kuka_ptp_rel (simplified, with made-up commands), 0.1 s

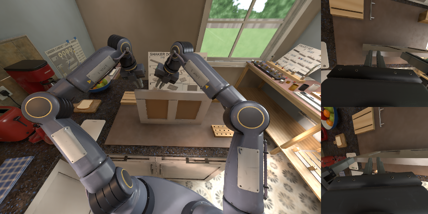R joints -24 57 53 41 136 -84 -138, 533 177 1261, 15 47 -87, 22 -88 -43, 12. L joints 48 32 88 74 126 -95 -139, 507 280 1260, 29 -10 -95, 24 -96 17, 12. Torso joints 579. Base. Head 16 45. Camera 51 26 1596, 68 20 -71, 28 -96 0

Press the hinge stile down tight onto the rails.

R: PTP_REL {A1 -0.10, A2 0.19, A3 -0.03, A4 0.64, A5 -0.16, A6 0.63, A7 0.54}
L: PTP_REL {A1 1.07, A2 0.02, A3 0.37, A4 0.60, A5 -0.05, A6 0.26, A7 -0.66}
L: GRIP(12.2)
